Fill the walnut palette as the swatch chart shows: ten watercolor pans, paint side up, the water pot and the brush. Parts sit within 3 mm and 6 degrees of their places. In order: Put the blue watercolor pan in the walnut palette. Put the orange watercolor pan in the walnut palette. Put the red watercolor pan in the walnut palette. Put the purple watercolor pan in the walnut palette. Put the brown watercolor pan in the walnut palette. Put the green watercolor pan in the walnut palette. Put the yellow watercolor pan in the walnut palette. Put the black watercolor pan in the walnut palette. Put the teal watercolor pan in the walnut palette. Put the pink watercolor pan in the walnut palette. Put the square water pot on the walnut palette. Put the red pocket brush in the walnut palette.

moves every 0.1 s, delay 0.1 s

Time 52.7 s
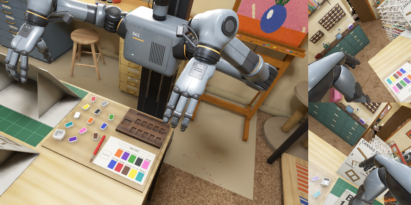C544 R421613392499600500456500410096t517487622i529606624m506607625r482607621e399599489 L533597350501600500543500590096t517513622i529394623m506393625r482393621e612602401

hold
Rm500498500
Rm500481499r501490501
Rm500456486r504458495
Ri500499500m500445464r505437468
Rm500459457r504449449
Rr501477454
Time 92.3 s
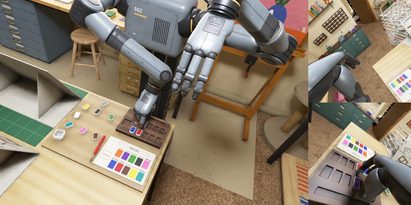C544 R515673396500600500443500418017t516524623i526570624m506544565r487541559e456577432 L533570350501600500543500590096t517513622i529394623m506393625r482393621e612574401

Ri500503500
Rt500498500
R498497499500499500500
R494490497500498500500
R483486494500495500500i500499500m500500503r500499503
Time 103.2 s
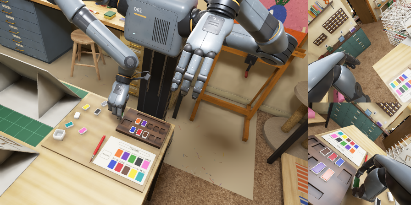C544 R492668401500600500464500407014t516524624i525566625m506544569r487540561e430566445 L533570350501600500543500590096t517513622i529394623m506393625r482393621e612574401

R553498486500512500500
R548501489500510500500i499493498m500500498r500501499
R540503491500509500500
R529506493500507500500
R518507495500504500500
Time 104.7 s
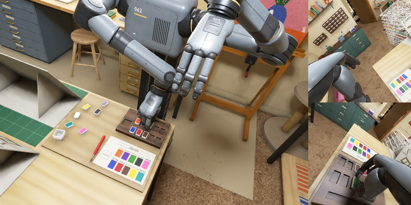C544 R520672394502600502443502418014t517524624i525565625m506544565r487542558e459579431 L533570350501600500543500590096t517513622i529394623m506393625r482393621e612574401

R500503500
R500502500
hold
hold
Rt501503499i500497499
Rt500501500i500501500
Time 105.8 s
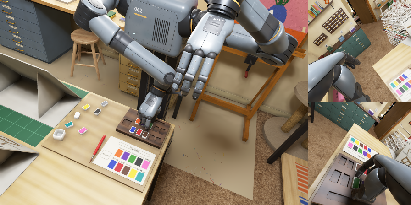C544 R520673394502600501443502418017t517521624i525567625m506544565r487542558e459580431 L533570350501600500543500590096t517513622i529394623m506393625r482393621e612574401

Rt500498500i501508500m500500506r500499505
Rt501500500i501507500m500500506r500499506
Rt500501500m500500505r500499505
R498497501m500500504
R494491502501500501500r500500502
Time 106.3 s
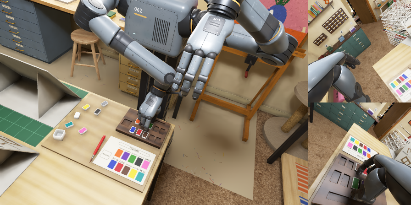C544 R520673394502600501443502418023t517519624i526575625m506544573r487540565e459580431 L533570350501600500543500590096t517513622i529394623m506393625r482393621e612574401

R484488505501501502500i500499501
R470490510502503503500i500498501m500500501
R458494515503504505500i500497500
R451496518503504506500
R448498518503504506500
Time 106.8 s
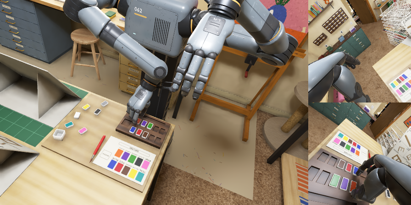C544 R505668398496600504439501421022t517520624i526573625m506544575r487540566e451574434 L533570350501600500543500590096t517513622i529394623m506393625r482393621e612574401

R448499518503504506500
R448500518503505507500
R448501518504505507500
R448502518504504507500
R448503518503504506500
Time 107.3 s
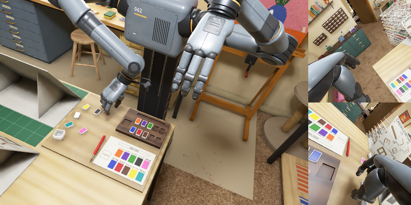C544 R476668408486598510433498426022t517520624i526572625m506544575r487540566e435568442 L533570350500600500543500590096t517513622i529394623m506393625r482393621e612574401

R450504517503505506500
R454505516503504506500
R463506513503503505500
R474507509502503504500
R485506506
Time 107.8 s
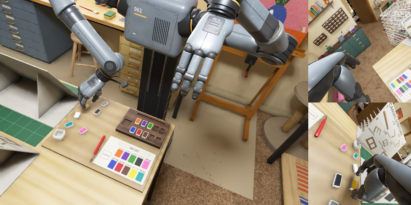C544 R452670415477596516428495431022t517520624i526573625m506544575r487540566e423564451 L533570350501600500543500590096t517513622i529394623m506393625r482393621e612574401

R494503502
hold
hold
R500504500
R500508500
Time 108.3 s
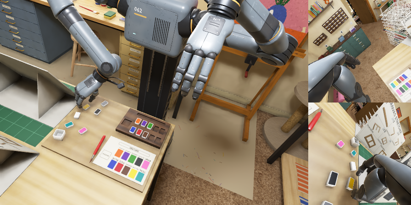C544 R449672416476596517427494431022t517520624i526573625m506544575r487540566e422565452 L533570350501600500543500590096t517513622i529394623m506393625r482393621e612574401

R500510500
R500510500
R500507500
hold
hold
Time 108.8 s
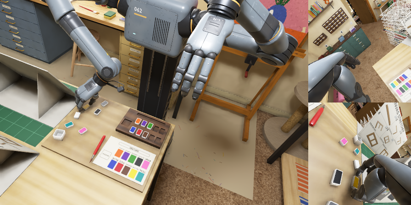C544 R449676416476596517427494431022t517520624i526573625m506544575r487540566e422568450 L533570350501600500543500590096t517513622i529394623m506393625r482393621e612574401

hold
Rt500505500i499495500
hold
Rt500505500i499495500
Rt500505500i499495500
Rt500501500i500499500
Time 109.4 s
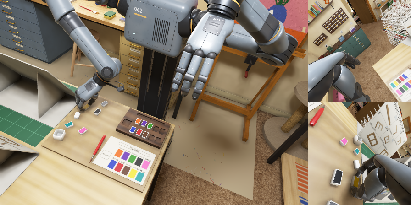C544 R449676416476596517428494431015t517524624i525568625m506544575r487540566e422568450 L533570350501600500543500590096t517513622i529394623m506393625r482393621e612574401

Rt501504499i500496499m500500499r500500499
Rt501506498i499494498m500500497r500500497
hold
R501497499t501508498i500493498m500500497r500500497
R503491498m500500497r500500497
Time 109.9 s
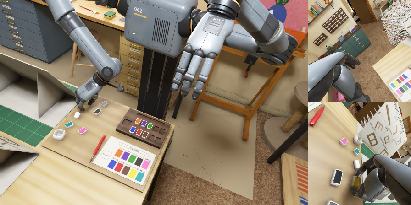C544 R449676416476596517427494431014t516525623i525567625m506544572r487541564e422568450 L533570350501600500543500590096t517513622i529394623m506393625r482393621e612574401

R511488494500499500500t501507499m500500497
R522489489500498500500m500500497r500500497
R534490482500497500500
R542491477500496500500m500500497r500501498
R547492475500495500500
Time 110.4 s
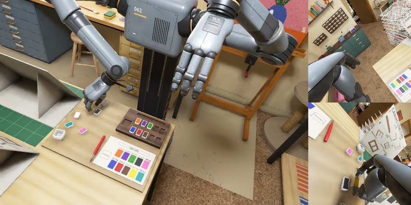C544 R461670410476596516430494429013t516525623i525566625m506544568r487541560e428567446 L533570350501600500543500590096t517513622i529394623m506393625r482393621e612574401

R549493474500495500500
R550494474500496500500
R550495473500496500500
R550496473500495500500
R550497473500495499500
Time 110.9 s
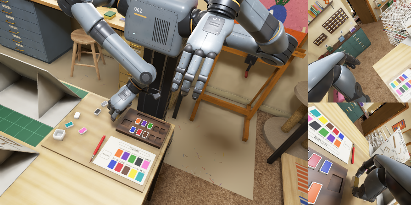C544 R488667396473595515436494423013t516525623i525566625m506544566r487542559e447571435 L533570350501600500543500590096t517513622i529394623m506393625r482393621e612574401

R550498474499495499500
R549500474499495500500
R545501475499495500500
R539503478499496499500e531521497
R530505483499497499500e520527499 Le501498501
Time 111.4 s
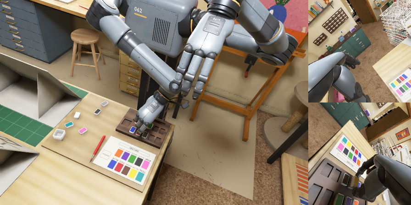C544 R514667383472595512443494418013t516525623i525566625m506544566r487542559e470578431 L533570350501600500543500590096t517513622i529394623m506393625r482393621e612574401

R520508489e512525500
R510508493e507517501
R503504497499499500500e500508501
Re499501500 Le501499500
hold
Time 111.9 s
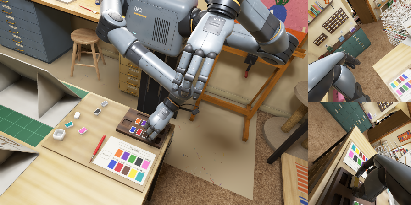C544 R522670379472595512445494417013t516525623i525566625m506544566r487542559e477589431 L533570350501600500543500590096t517513622i529394623m506393625r482393621e612573401

hold
R499502498500502500500
R499506498500503500500e501510501
R499506500500503500500e500510501
R500504501e498509501
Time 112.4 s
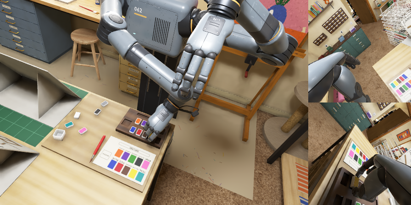C544 R522672379473595512443494418013t516525623i525566625m506544566r487542559e477591431 L533570350501600500543500590096t517513622i529394623m506393625r482393621e612574401

R500502500e497508501
R500503500e498507501
hold
hold
hold
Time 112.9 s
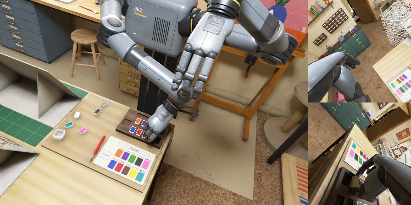C544 R522672379473595512442494419013t516525623i525566624m506544566r487542559e477594432 L533570350501600500543500590096t517513622i529394623m506393625r482393621e612574401

Rt502506499i499495499m500500499r500501499
Rt501502500i500498500r500500499
Rt500499500i500501500m500500501r500499500
Rt500499500i500502500m500500501r500499501
Rt500498500i500502500
Rt500497500i500503500
Rt500496500i500505500
Rt501496500
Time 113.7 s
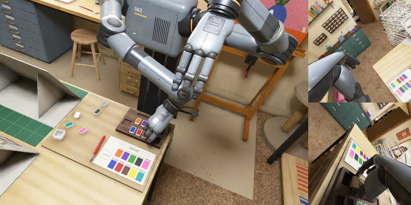C544 R522672379473595512442494419016t515523623i525567624m506544566r487541559e477594431 L533570350501600500543500590096t517513622i529394623m506393625r482393621e612574401

Rt501495500i501505500
Ri500501500
R500501502i500499500
R496495504t501496500
R490489507499500499500
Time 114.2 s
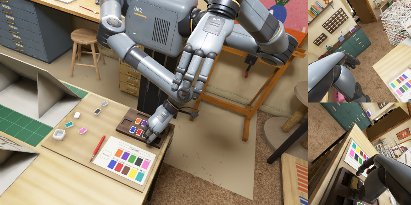C544 R522672379473595512442494419021t516521623i526572624m506544566r487541559e476594431 L533570350501600500543500590096t517513622i529394623m506393625r482393621e612574401

R475488513498500497500t500500501m500500503r500500502
R461491522498500495500t500502501i500501501m500500505r500499505
R451494527497500493500m500500506r500499506
R447497530497500493500m500500505e432490517
R446499531498500493500r500500503
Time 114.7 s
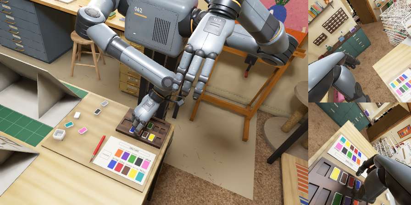C544 R507668387480598508442495419022t516519624i526572625m506544571r487540563e454587432 L533570350500600500543500590096t517513622i529394623m506393625r482393621e612574401

R447501531498500494500m500500502
R447502531497500494500
R447503531497500494500
R450505529498501494500
R456506526498501494500
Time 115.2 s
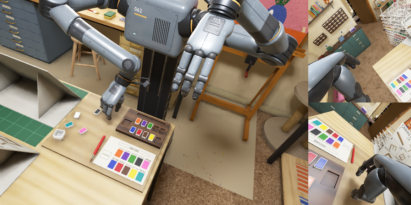C544 R478668402493600502442498419022t516520624i526572625m506544574r487540566e421581449 L533570350500600500543500590096t517513622i529394623m506393625r482393621e612574401

R467508519498500496500
R478508513499500497500
R489505506
hold
hold
